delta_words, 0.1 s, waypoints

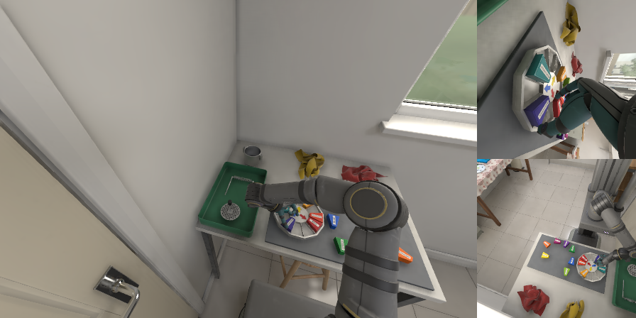R 203 644 348, 41 80 -43, 72 0 70, 40, tips 12 3 105, 13 75 106, 5 36 61. Base. Camera 703, 0 69 73, 100 0 0

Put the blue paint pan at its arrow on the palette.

R right 81 up 22 away 5 tipaway 1 ccw 13 tipleft 1 open 1t500499500i500500500m500500501 B500501501
